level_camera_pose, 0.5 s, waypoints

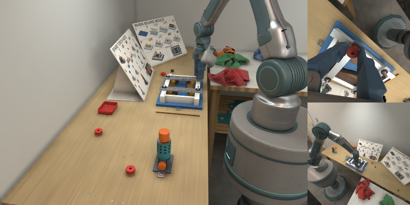R 243 520 1239, 2 100 0, 22 0 -98, 31. Base. Camera 598, 0 48 88, 100 0 0
R561630560502600500522500402031 B500500500

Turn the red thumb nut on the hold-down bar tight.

R556630562501600500418500443000
